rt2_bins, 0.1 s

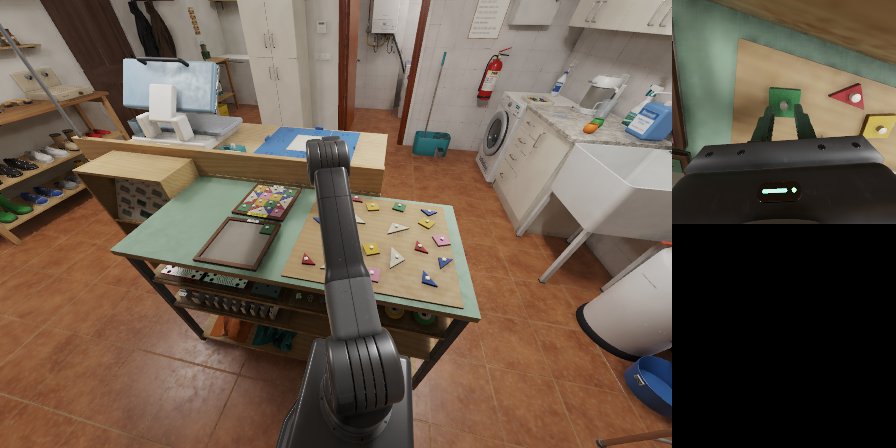R 768 204 55, 0 0 -100, 35 -94 0, 29. Base. Head 11 42. Camera -85 18 666, 73 15 -67, 20 -98 0

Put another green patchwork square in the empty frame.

0 128 128 122 128 128 128 189 128 128 128 128 128
